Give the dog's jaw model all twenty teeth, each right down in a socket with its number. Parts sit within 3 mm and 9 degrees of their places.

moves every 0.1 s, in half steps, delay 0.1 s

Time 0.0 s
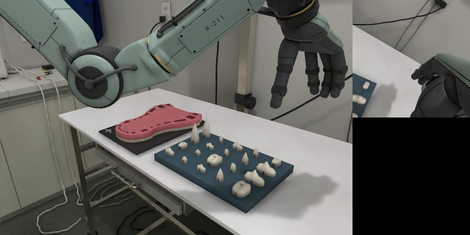C522 R563544383500600500584500554115t519487648i527625649m505626650r484626645e467530372

hold
Rm500498500
Ri497500500m500477498r500488501
Ri495500500m501448482r500451492
Ri493500499m502435455r502430465
Rm502453450r503440438
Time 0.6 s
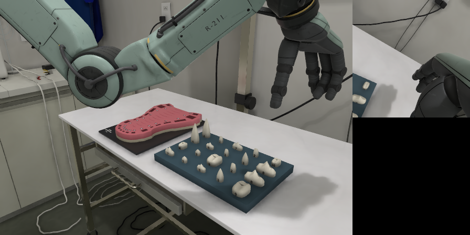C522 R563544383500600500584500554099t519487648i524624649m506586640r483593643e467530372

Rm502479464r504471444
Rm501495485r501494469
Rm501498492
Rm500500494r500500498
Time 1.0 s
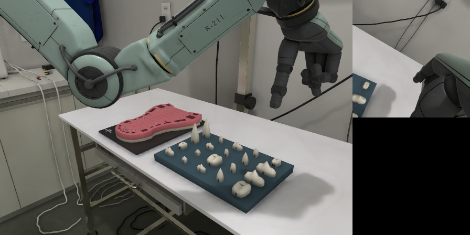C522 R563544383500600500584500554081t520487647i520621650m508552595r487548581e467530372

R500506500
R500518500e500518500
R500534500e500536500
R500548500e499546501
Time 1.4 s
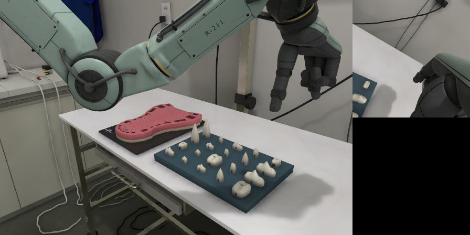C522 R563547383500600500584500554081t520487647i520621650m508553590r487548580e466531373

R500550500e497546500
R500548500e497544500
R500540500e500542500
R500538500e500542500
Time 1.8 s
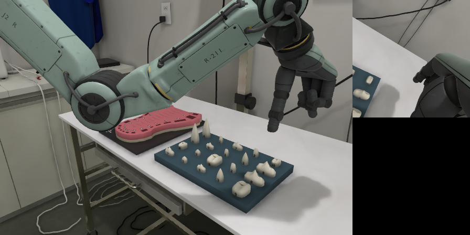C522 R563557383500600500584500554081t520487647i520621650m508553590r487548580e466541373

R500528500e504538499
R500514500e504522499
hold
hold
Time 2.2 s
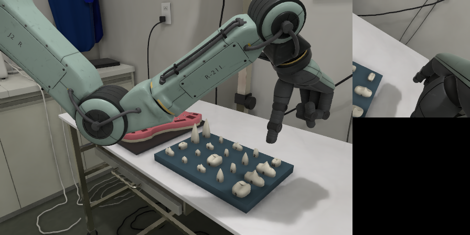C522 R563562383500600500584500554081t520487647i520621650m508553590r487548580e467549372

hold
hold
R496486510t500501500i500499500
R490470527500498500500t500504501i500496500
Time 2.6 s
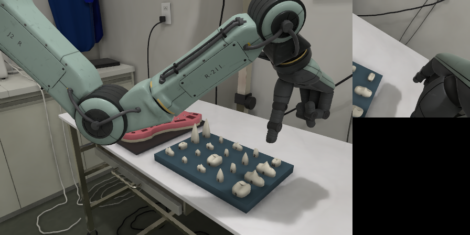C522 R563562383500600500584500554080t520487647i520621650m508553590r487548580e467548372

R480472559500496500500t500508501i500494500
R466482592500496500500t500510501i500494499
R461492611500496500500t500511500
R456500618500494500500t500511500i500495499
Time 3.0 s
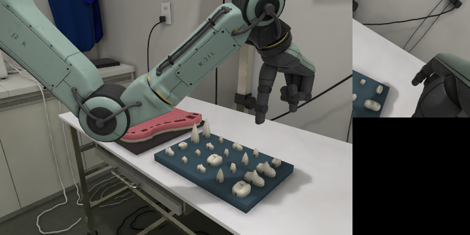C522 R556557401500600500583500556064t520498649i520610650m508553590r487548580e465551381

R456502618500492500500t500511500i500493500
R458502617501494501500t500511500i500490500
R458506617501494501500t500511500i500489500
R456514618501494501500t500511500i500489500
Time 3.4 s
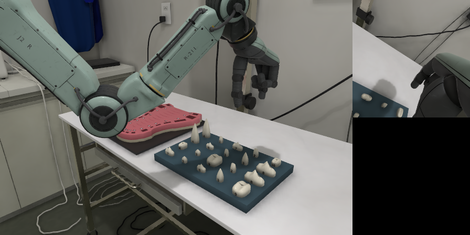C522 R548557424500600500580500560048t520510649i520601650m508553590r487548580e461553390

R458526614500494500500t500510500i500490500
R462538604500494500500t500509500i500490500
R471556582501494501500t500509500i500489500
R480564556t500509500i500489500
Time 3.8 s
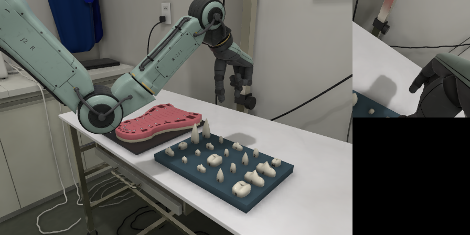C522 R539564448500600499577501563029t520522649i520588650m508552590r487548580e454556400

R488560528501498499500t500510500i500494500
R497546508t500509500i500494500
R500524500t500506499i501490498m500500499r500500499
Rt500499500i500497500m501500500
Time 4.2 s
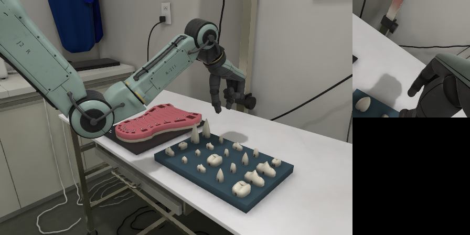C522 R537576454500600500576500564013t520533649i520579650m508552590r487548580e448559401

Rt500501500m500500501
Rt501508498i501494498m500500499r500500499
R499504499t500502500i500501500m499500500r500500501
R499516499r500500501
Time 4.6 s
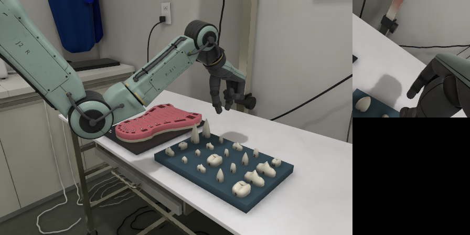C522 R537576454500600500576500564006t520538648i521573649m508552589r487548579e447559401

R497534497m500500501
R497558497
R497572500
R499562501
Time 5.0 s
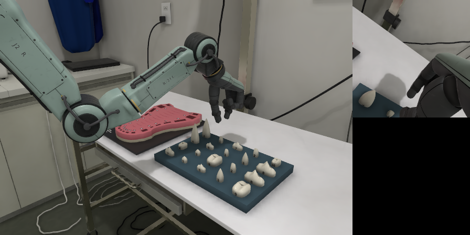C522 R536585453500600500576500565010t520535649i521577650m508553590r487548580e444561400

R500542500
R500520500
hold
R500500500
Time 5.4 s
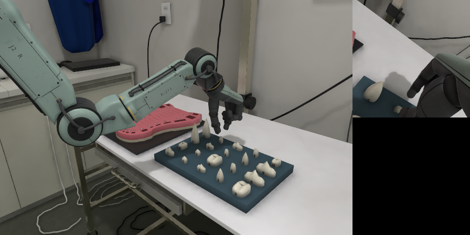C522 R536593454500600500576500564010t520535649i521577650m508553590r487548580e441563399

hold
R500502500
R500510500
R500522500t500502500i500498500
R500532500t500503499m500500499r500500499
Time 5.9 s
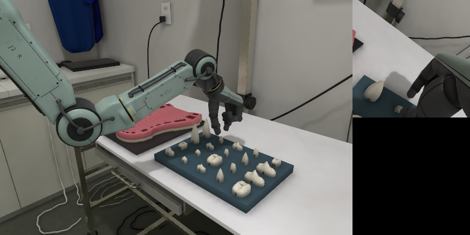C522 R536595454500600500576500564010t520535649i521577650m508553590r487548580e441563398

R500536500t500506499i500495499m500500496r500500497
R500532500t500502500i500498500m499500500r499500500
R500524500t500502501i501496500m500500501r500500501
R499512499t499502501
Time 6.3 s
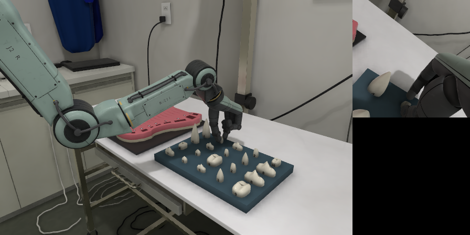C522 R536602454500600500576500564004t520539648i521573650m508552589r486548579e439564398

R499504499t500504500i501496500
Rt500505500i500496500
Rt500503500i500496500
Rt500503499i500497499r500500499
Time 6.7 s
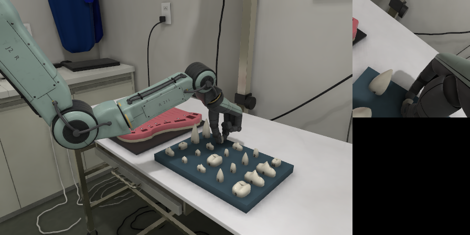C522 R536603453500600500576500564000t519542649i522570650m508553589r487548580e439564398

R500502500t501507498i501495498m500500496r500500497
R500498500r500500496
R500480500t501508498i501493498m500500496
R499458501m500500496r500500496
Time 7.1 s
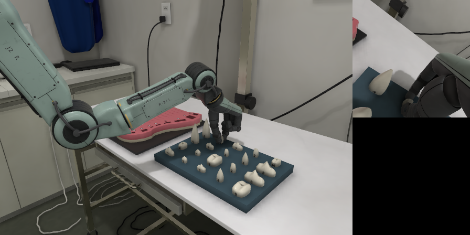C522 R536602453500600500576500564000t520543649i522569650m508553586r487548576e439564398

R494434503t500507498m500500496
R484418504501502501500m500500496r500500497
R457420511m500500496r500501497
R426434519499502501500
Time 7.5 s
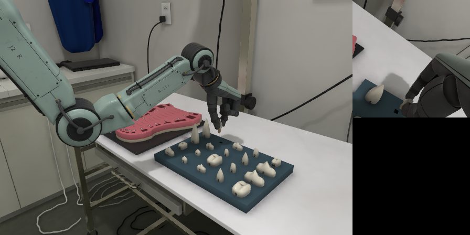C522 R534587454500600501577499564000t519543649i522569650m508553581r487548573e441563399

R398454524499504501500m500501497r500501498
R382470528t501507498r500501498
R377484528499502501500
R375492530499504501500
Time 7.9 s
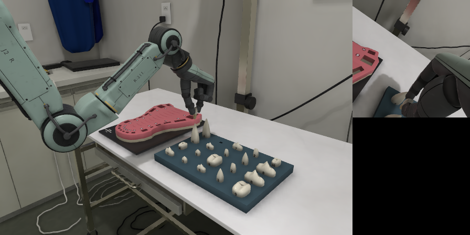C522 R508578460501600500579499562000t519543649i522569650m508554578r487550570e427568398

R374498531500504503500
R374502531500504503500
R375502530
R375502530500502503500
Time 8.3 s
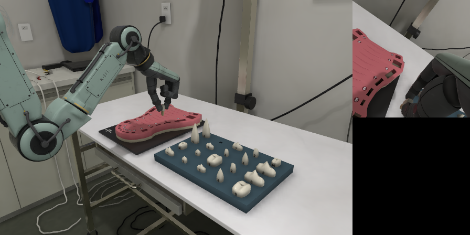C522 R484577466501600500581499559000t519543649i522569650m508554578r487550569e415571395

R381502527500504503500
R388504526
R401516524499502501500
R412530522499502501500
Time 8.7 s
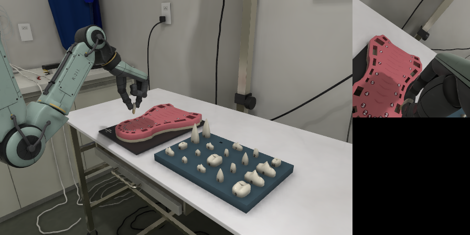C522 R459578472501600500582499557000t519543649i522569650m508554578r487550569e406572390

R442540515
R473542507501500501500
R491528503
R497512500
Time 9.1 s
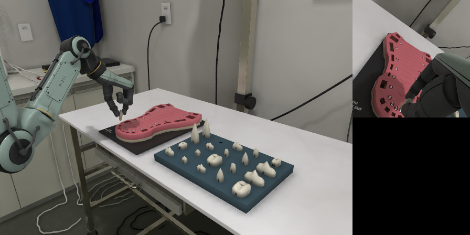C522 R448586474501600500583500556000t519543649i522569650m508554578r487550569e402573384

R500502500
hold
hold
R499512496504502496500
R500530492510504490500
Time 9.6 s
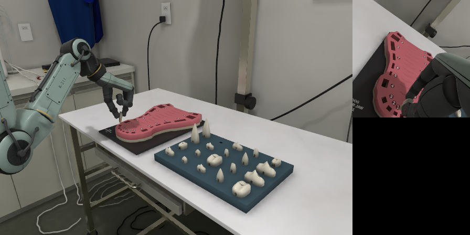C522 R448587474500600500583500556000t519543649i522569650m508554578r487550569e402573383

R499538490509504489500
R496536493507502490500
R497532497506502494500
R500524500t501506498r500501500
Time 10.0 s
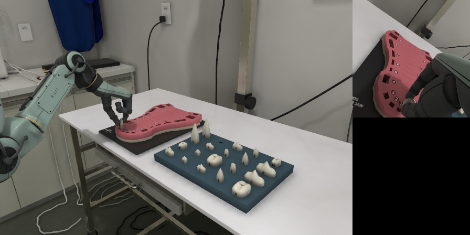C522 R448594473507600506584491554000t519543649i522569650m508554578r487550569e399572373

R500516500t500503499i500497499
Rt500501500i500501500r500499500
Rt500501500r500499500
R501502501t501500500i500502500
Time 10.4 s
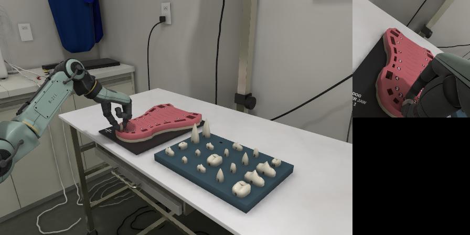C522 R448597473508599507584489554001t519542649i522569650m508554578r487551569e398572370

Ri500502500
Rt500499499i499503500
Rt500495499i499505500m500500502r500500502
Rm500499506r500499506
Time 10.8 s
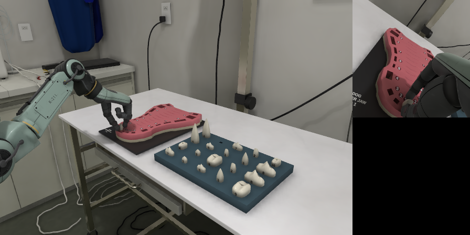C522 R448598473508599507584489554003t519540649i522571650m508554578r487550569e398572370

Rt501496500m500500505r500499507
R500494500t501499500m500499507r500499507
R501476499m500499506
R507460496t500501500r500500503
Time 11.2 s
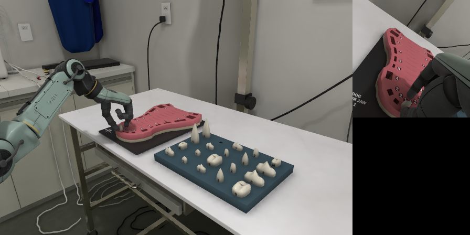C522 R448597473508599507584489554009t520536648i521575650m508553585r487549577e398572371

R527452488497498503500m500500503
R551456478496498504500
R571470470496498504500
R582486464496496504500
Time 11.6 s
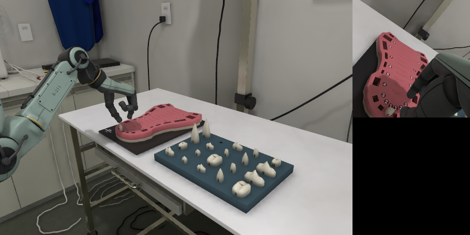C522 R454588470506600506583491555008t520536648i521575650m508552589r487549579e399572375

R587494460496496504500
R588496459494498503500
R591500459494498503500t500498500i500502500
R597500456496496504500
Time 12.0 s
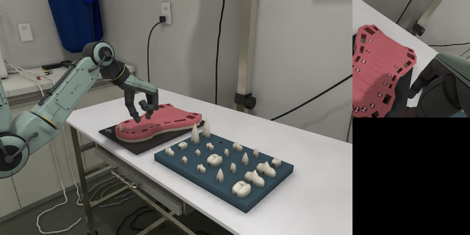C522 R472586462502600503582496557008t520537648i521575650m508552589r487549579e401573382

R601500454497496503500t500499500
R607500452497496500500
R609500449
R611498448499498499500
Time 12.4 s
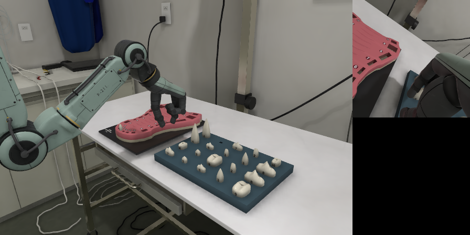C522 R495586451499600501580500560011t519535648i521577650m508552589r487549579e411572388

R612500449499496499500
R612500449499496499500
R609502449500496497500
R597510456501496499500
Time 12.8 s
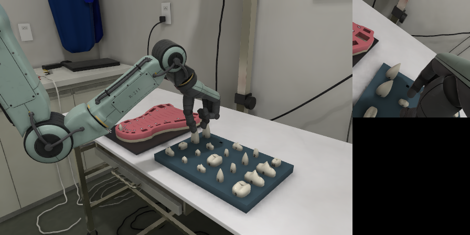C522 R519586440499600500578501562011t519535648i521577650m508552589r487549579e428569391

R580520464
R548528478
R520532492
R503524500
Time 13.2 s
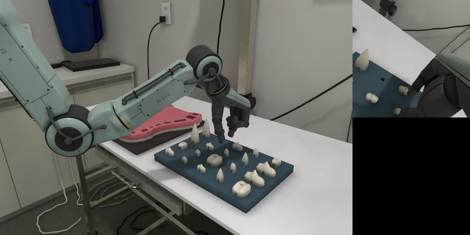C522 R537591431499600501577501564011t519535648i521577650m508552589r487549579e439565390

hold
R499502501499500499500
hold
hold
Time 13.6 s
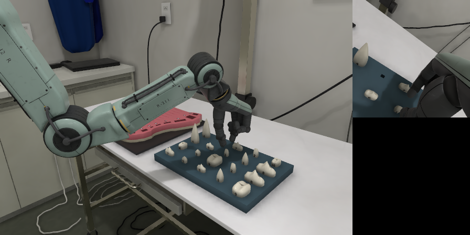C522 R537593431500600500577500564011t519535648i521577650m508552589r487549579e439565390

R499500501
Re496492499
Re493484499
R500502500e492478497
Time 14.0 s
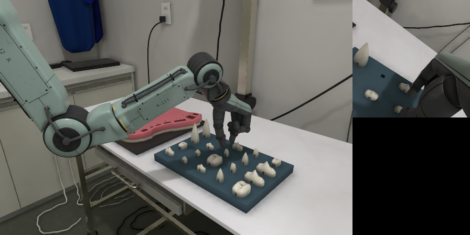C522 R537593432500600500577500564011t519535648i521577650m508552589r487549579e438565390

Re492474497
Re490470498
Re489468497
Re490464498
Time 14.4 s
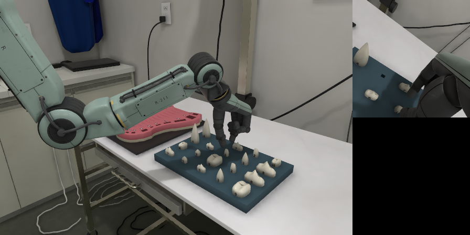C522 R537593432500600500577500564011t519535648i521577650m508552589r487549579e437559390

Re490462498
Re492462497
Re492464497
Re493468499
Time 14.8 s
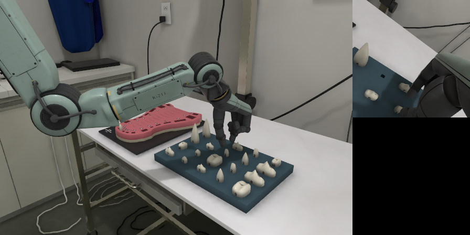C522 R537593432500600500577500564011t519535648i521577650m508552589r487549579e435551389

Re496470499
R500498500e496474499
Re497480500
R500498500
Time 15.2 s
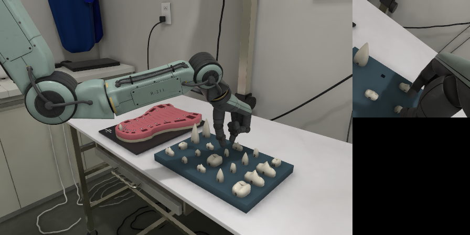C522 R537593432500600500577500564011t519535648i521577650m508552589r487549579e434544389

Re499494499
hold
hold
hold
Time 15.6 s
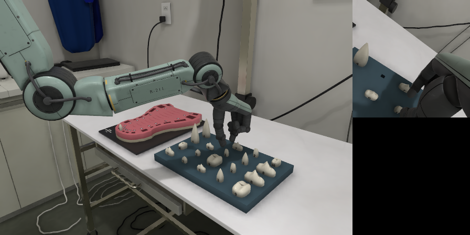C522 R537593432500600500577500564011t519535648i521577650m508552589r487549579e434542389

R500500500
R500510500
R500522500500498500500t500501500i500499500
R500530500
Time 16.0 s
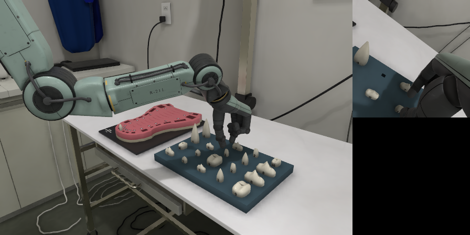C522 R537595432500600500577500564011t519535648i521577650m508552589r487549579e434542389

R500534500t500505499i500495499m500500498r500500498
R500530500t500502500i500498500m499500500r500500501
R500524500t500503500i500496500r500500501
R500512500t500502501i500497501m500500501
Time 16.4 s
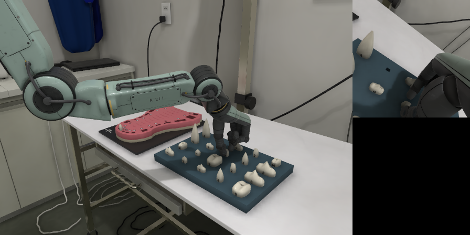C522 R537602432500600500576500565006t520538648i521574650m508552589r487549579e434542389

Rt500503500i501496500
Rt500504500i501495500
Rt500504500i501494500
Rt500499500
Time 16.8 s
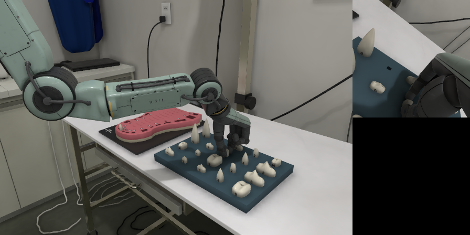C522 R537603432500600500576500564001t520541649i522570650m508552589r487549580e434542389

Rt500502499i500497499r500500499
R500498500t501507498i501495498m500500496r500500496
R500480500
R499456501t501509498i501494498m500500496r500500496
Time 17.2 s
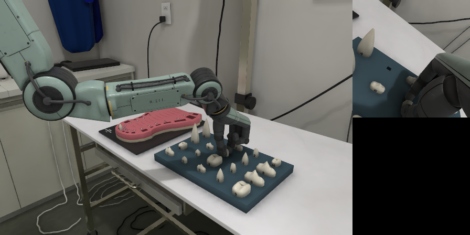C522 R537602432500600500576500564000t520541648i522568650m508552587r487549577e434542389

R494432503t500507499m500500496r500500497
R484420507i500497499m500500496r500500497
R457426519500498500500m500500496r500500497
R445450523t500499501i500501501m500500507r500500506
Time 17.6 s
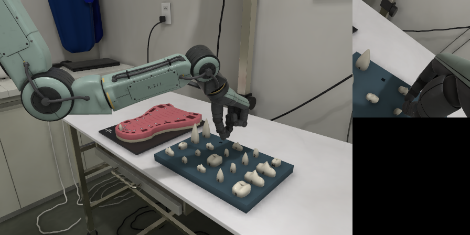C522 R535587433501600500576499565000t520547648i522564649m508553582r487549573e433542389

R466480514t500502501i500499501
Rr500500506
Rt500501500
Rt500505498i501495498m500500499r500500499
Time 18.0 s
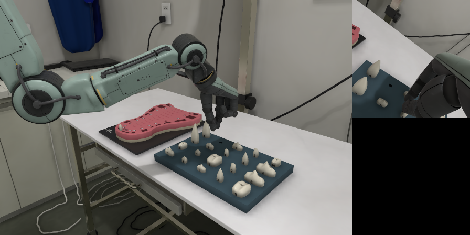C522 R528583435501600500576500565000t520547649i522564650m508552589r487549580e428544389

Rt500507498i501493498m500499496r500500496
hold
R511496494t500504499i500497499m500500498r500500498
R530494488t500496500i499505500m500500502r500500502
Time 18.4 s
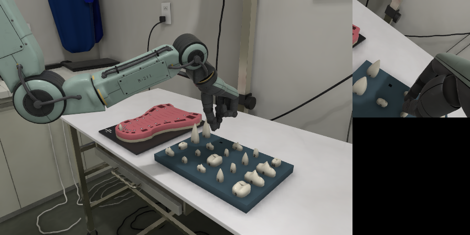C522 R529582435500600500576500565000t519548649i522563650m508552586r487549576e429544389

R538512482500502500500t500489500i498512500m500501504r500500503
R537536483t500487500i498513500r500500503
R524548490i499510500
R510546496
